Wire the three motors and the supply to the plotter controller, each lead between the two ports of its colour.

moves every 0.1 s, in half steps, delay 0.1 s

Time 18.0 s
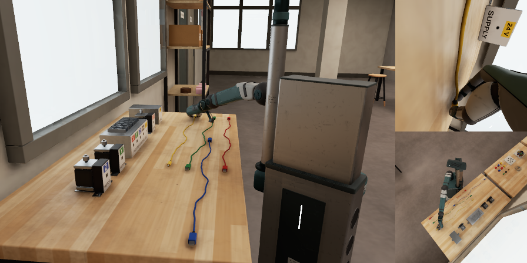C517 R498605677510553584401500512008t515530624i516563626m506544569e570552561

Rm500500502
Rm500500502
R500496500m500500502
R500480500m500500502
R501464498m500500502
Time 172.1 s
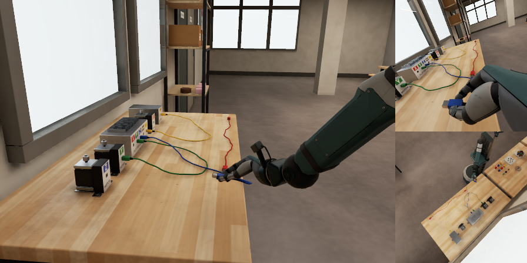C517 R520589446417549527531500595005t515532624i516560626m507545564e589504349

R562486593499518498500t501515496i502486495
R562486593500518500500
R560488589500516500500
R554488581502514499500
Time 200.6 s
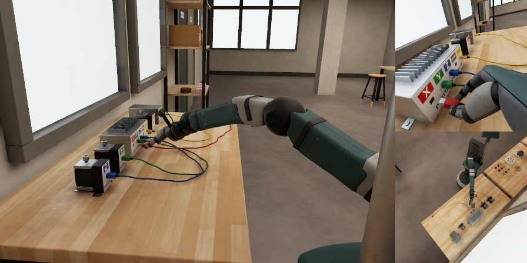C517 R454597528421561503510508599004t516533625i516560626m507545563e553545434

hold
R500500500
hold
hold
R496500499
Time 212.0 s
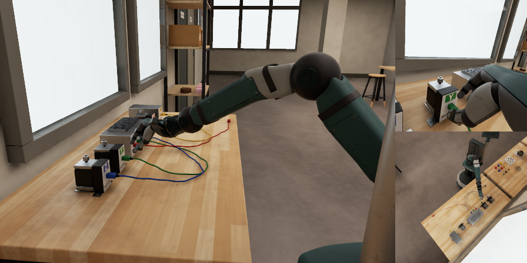C517 R450582483437577504462465586016t515525625i515568625m506544575e560518411

R494494403535464471500
R494494403537464472500
R496494404536464474500
R498496406536464476500
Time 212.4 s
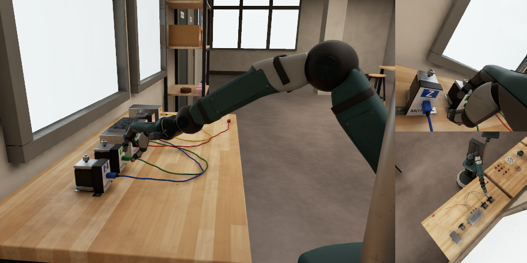C517 R450581465451586511437456564016t515525625i515568625m506544575e564511403

R498498406536464476500
R498498406536462476500
R498498406537462479500
R498498406537462482500
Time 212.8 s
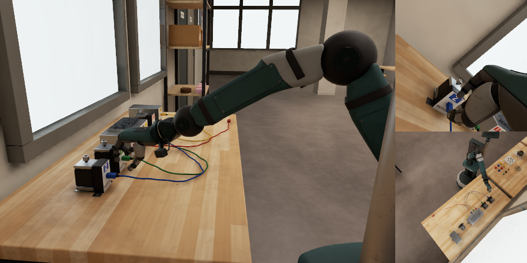C517 R450581444463589526414456527016t515525625i515568625m506544575e567507395

R499498407537462482500
R501498408537460482500
R501500408538460485500
R501500408539460486500
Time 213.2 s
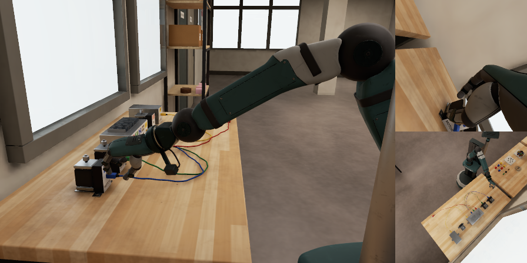C517 R451580425465584541407466489016t515525625i515568625m506544575e571504388

R503500409538460488500
R504500410537460489500
R502500413536462491500
R503502419536462491500
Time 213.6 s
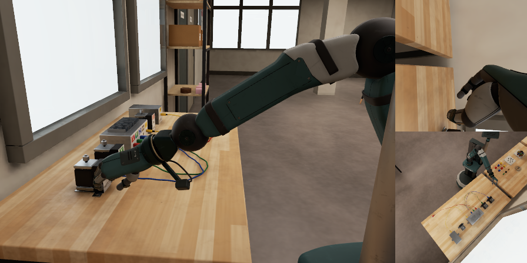C517 R451580407458574553413482454016t515525625i515568625m506544575e574502383

R503502429532466493500
R504500439525472496500
R503500458517482497500
hold
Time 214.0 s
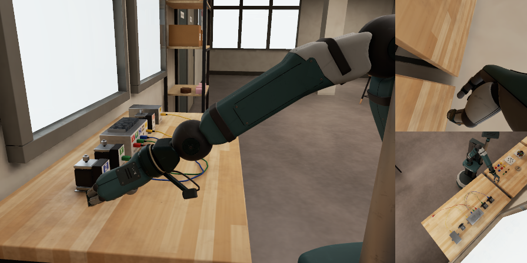C517 R451580393448563557425499433016t515525625i515568625m506544575e575502379

R501500496
hold
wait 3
R498500499
R498500499500500500500
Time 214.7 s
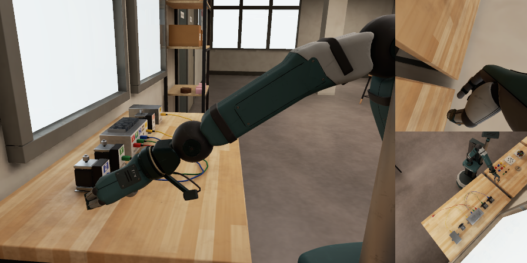C517 R451580392447563557426500432016t515525625i515568625m506544575e576502379

hold
hold
B500500498
B500500488
B500500470
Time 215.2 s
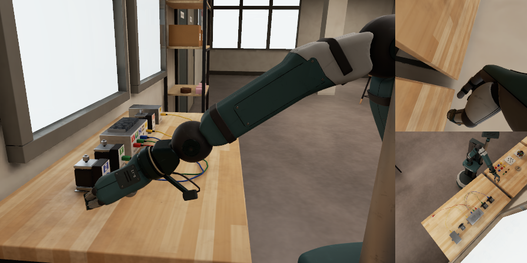C517 R451580392447563557426500432016t515525625i515568625m506544575e575502379

R501500503 B500500454
R502500504 B500500445
B500500446
B500500456
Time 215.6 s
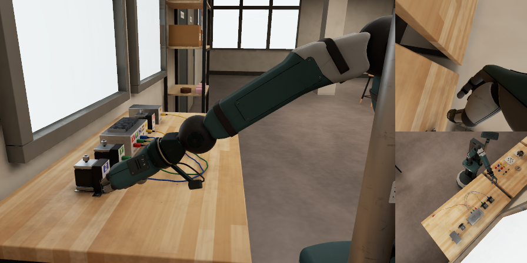C517 R456580411455563563419500442016t515525625i515568625m506544575e578502383

B500500474
R499498497 B501500492
R499498497 B506500501
B513500502
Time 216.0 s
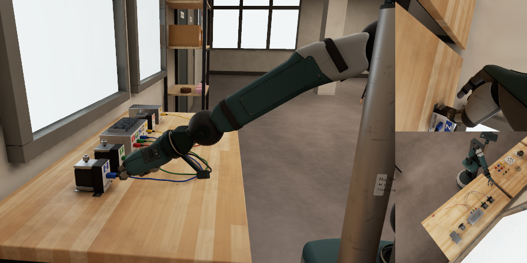C517 R461580424461563567414500449016t515525625i515568625m506544575e580502385

B521500501
B528500501
B535500501
B542500500
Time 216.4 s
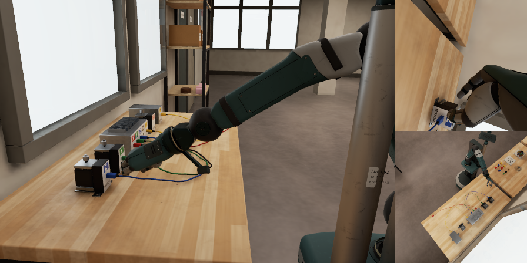C517 R461580431460563567414500449016t515525625i515568625m506544575e581502393

B548500500
B553500500
B557500500
B562500501
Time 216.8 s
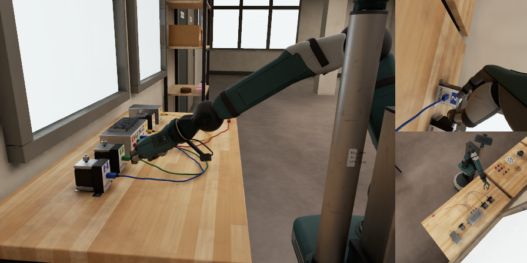C517 R463580448460563567414500449016t515525625i515568625m506544575e582502413

B566500501
B569500501
R500500500 B570500500
B571500500
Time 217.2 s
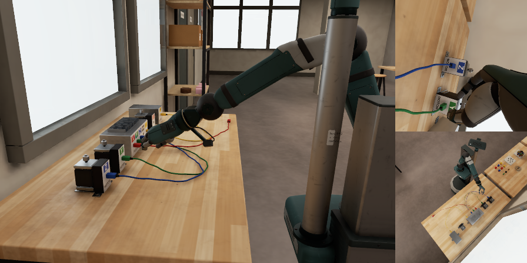C517 R466580479460563567414500449016t515525625i515568625m506544575e585502441

B572500501
B572500501
B571500501
B569500500
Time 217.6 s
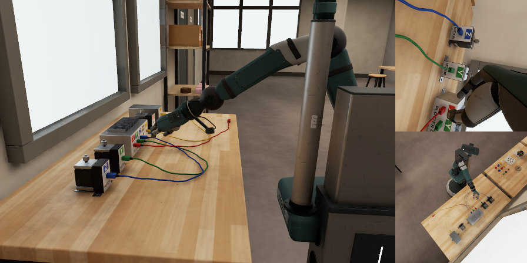C517 R469580510460563567414500448016t515525625i515568625m506544575e588502472

B566500500
B563500500
B559500501
B555500501
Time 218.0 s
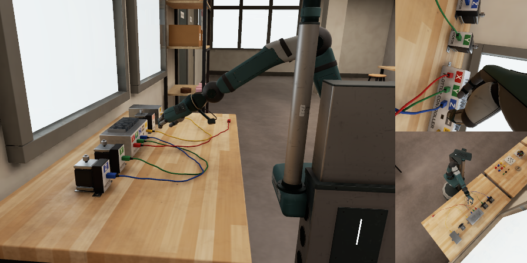C517 R471580539460563566414500448016t515525625i515568625m506544575e590502501

B549500501
B543500500
B537500500
B530500500
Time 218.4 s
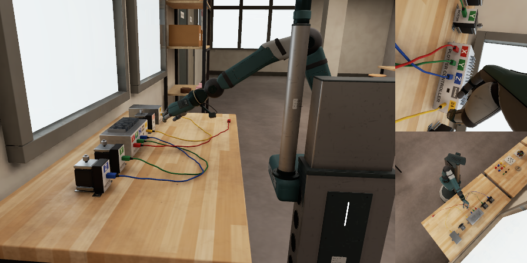C517 R473580560460563566414500448016t515525625i515568625m506544575e592502523

B523500500
B516500500
B509500500
B502500498
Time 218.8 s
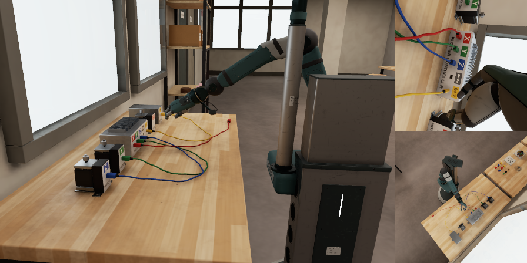C517 R474580571460563566414500448016t515525625i515568625m506544575e593502533

B499500490
B499500478
R501500503 B500500466
R501500503 B500500456
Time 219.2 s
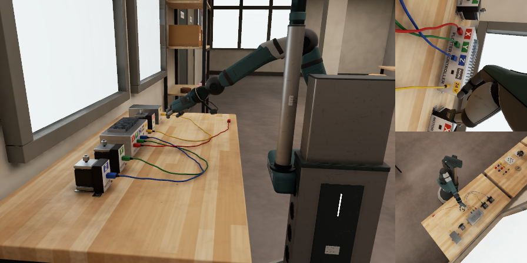C517 R476580575462563568413500451016t515525625i515568625m506544575e594502535

B500500447
R502500501 B500500439
R501500502 B500500432
B500500427
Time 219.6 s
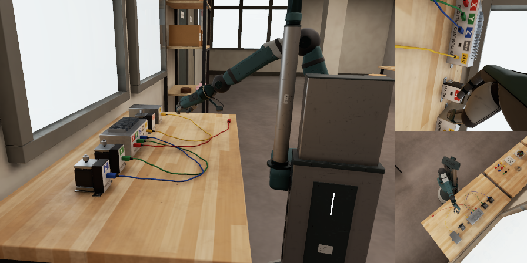C517 R488580597473563573406500465016t515525625i515568625m506544575e598502538

B500500423
B500500421
B500500421
B500500422
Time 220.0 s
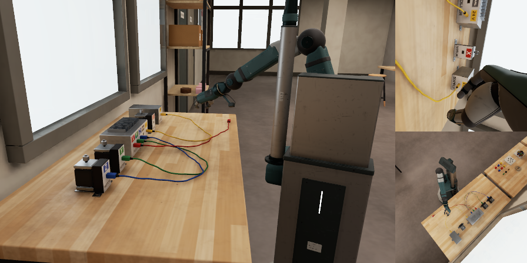C517 R511580625490563577401500487016t515525625i515568625m506544575e605502543

B500500425
B500500430
B500500437
B500500444
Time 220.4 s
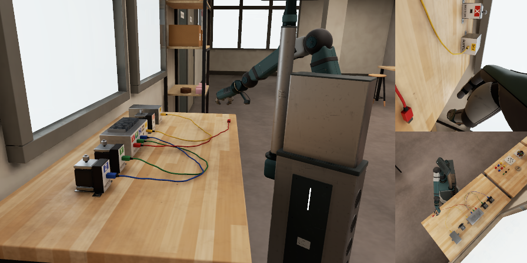C517 R539580647508563577400500510016t515525625i515568625m506544575e612502546

B500500453
B500500463
R499500498 B500500474
B500500485
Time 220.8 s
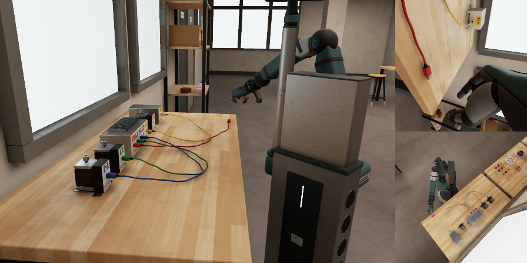C517 R560580658519563575403500524016t515525625i515568625m506544575e617502547

R497500499
hold
hold
hold
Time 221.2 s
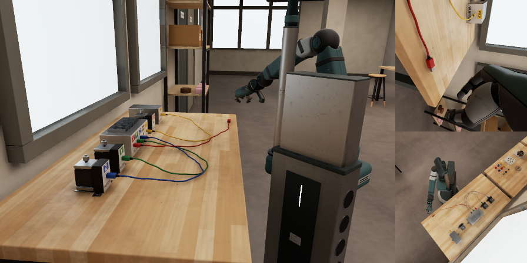C517 R563580659521563575404500527016t515525625i515568625m506544575e618502547

E501500
E513500
E540500
E574500
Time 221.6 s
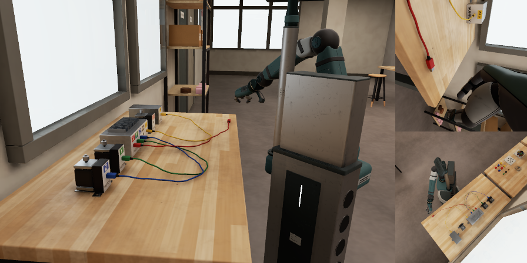C517 R563580659521563575404500526016t515525625i515568625m506544575e618502547

E606500
E626500
E632500
E622500
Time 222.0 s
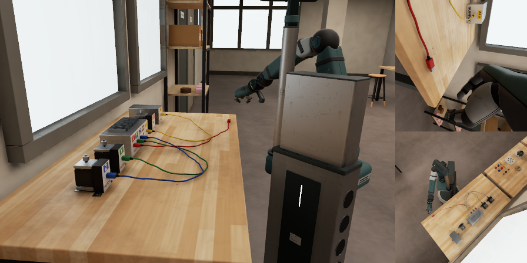C517 R563580659521563575404500526016t515525625i515568625m506544575e618502547

E597500
E561500
hold
hold
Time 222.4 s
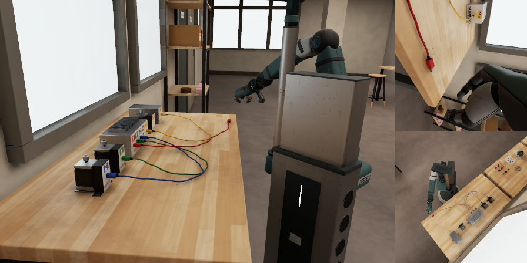C517 R563580659521563575404500526016t515525625i515568625m506544575e618502547

hold
hold
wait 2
R478510495500496500500
R453522491497492501500
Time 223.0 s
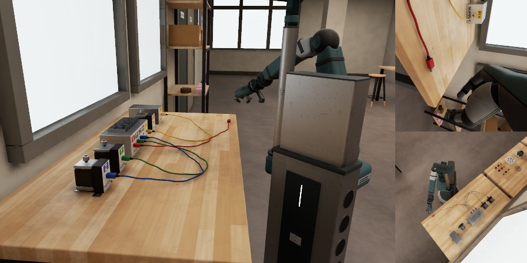C517 R563580659521563575404500526016t515525625i515568625m506544575e618502547

R432532487497490501500
R424540485497488501500
R435546486499490502500
R456552490500492500500
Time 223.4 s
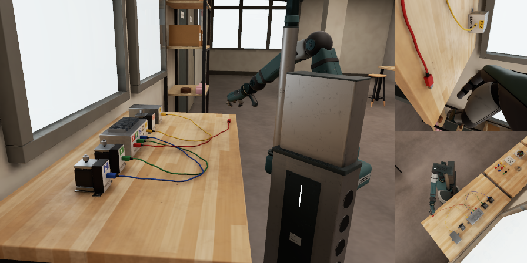C517 R550586657515564575402500520016t515525625i515568625m506544575e613504551

R479548493500496500500
R491540495
R497524496
hold
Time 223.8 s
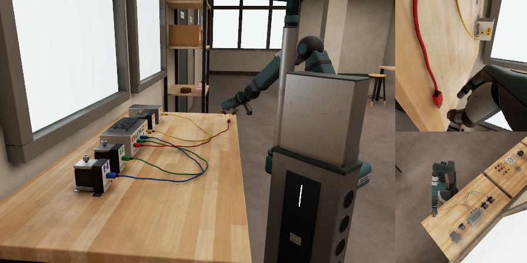C517 R544597655513565575401500516016t515525625i515568625m506544575e608508556

hold
hold
R501520503t500501500i500499500
R501538503t500505499i501495499m500500499
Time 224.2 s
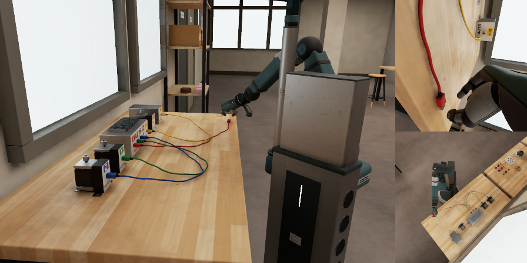C517 R544598655512565575401500516016t515525625i515568625m506544575e607508556

R501542503t500501500i500499500
R503530499t500505499i500495499
R501516498t500499500i500502500
Ri500501500
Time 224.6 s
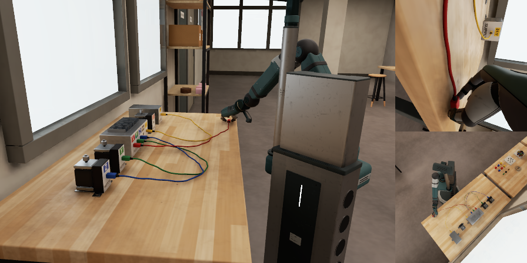C517 R545606655513565575401500516010t515529624i515565625m506544574e605511559

hold
Rt500503501i499498501
hold
Rt500504500i500497500
Rt501506500i501494500
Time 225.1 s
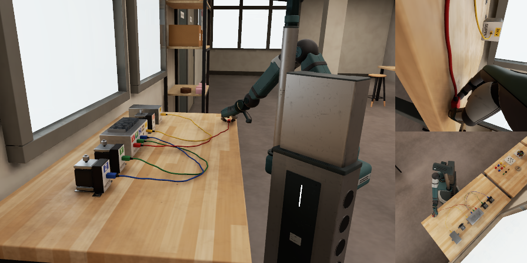C517 R544606655512565575401500516011t515529625i515565625m506544574e605511560

Rt501506500
Ri501494500
Rt501503499i501496499
Rt501508497i502491497m500500498
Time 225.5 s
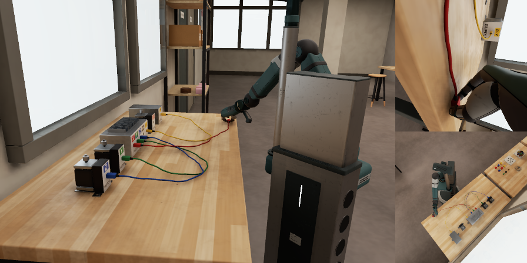C517 R544606655512564575401500516005t515533625i515562626m506544574e605511560

Rt501513495i502486495m500500497
R504502502t501514495i502485495m500500497
R502502501t501514496i502484495m500500497
Rm500500497
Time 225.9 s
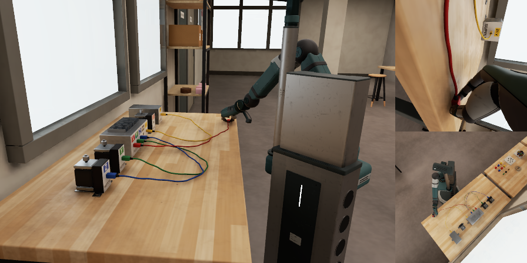C517 R544606655512564575401500516003t515535624i515561626m506544571e605511560

Ri503485495m500500497
Rm500500497
hold
Rm500500497
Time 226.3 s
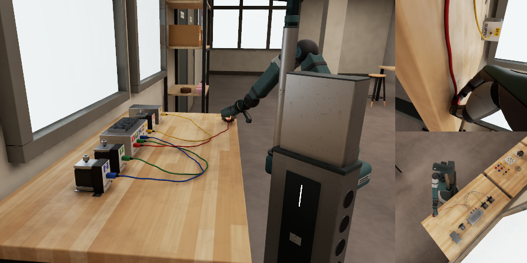C517 R544606656512564575401500516003t515534625i516561626m507544568e605511560

R501496498
R501474498
R499450497m500500497
R490436488500498500500t501509497i500491497
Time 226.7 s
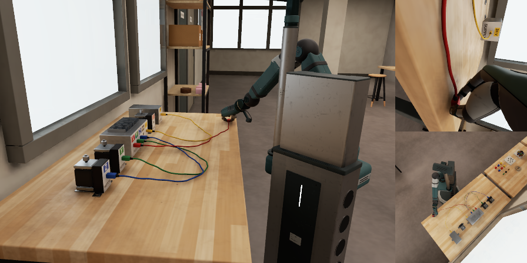C517 R544605655513565575401500516003t515534625i516561626m507544565e606510559

R480438474500494500500t501507498i500493498m500501498
R465450454500490500500m500501500
R455462440500486500500m500500501
R451468435500486500500
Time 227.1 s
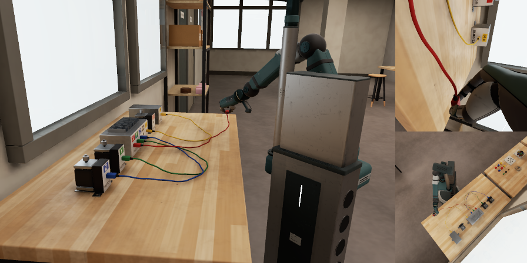C517 R540591650509565576401500512004t515534625i515561626m507545563e609505551

R451472438500486500500
R457476445500486500500
R466480457500490500500
R481488476500494500500
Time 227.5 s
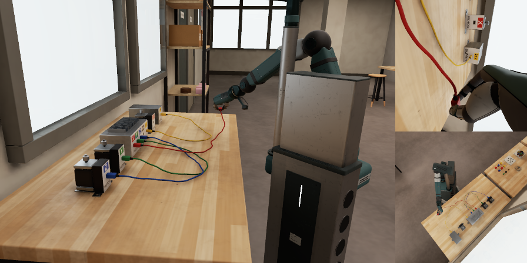C517 R530585637501564577400500502004t515534625i515561626m507544564e610503544

hold
hold
hold
R501500498
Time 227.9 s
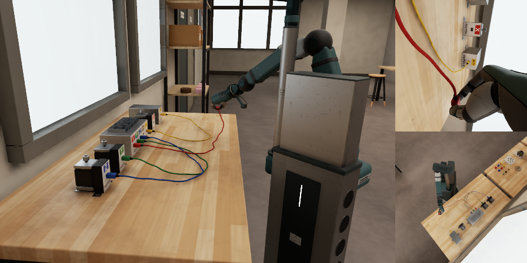C517 R528584634500564577400500499004t515534625i515561626m507544564e610502543

B503500503
B508500507
B513500513
B518500518
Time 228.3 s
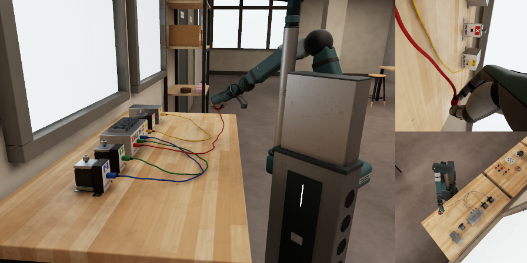C517 R528584634499564577400500498004t515534625i515561626m507544564e611502544

B523500523
R500500500 B527501527
B531501532
R498500499 B536501536
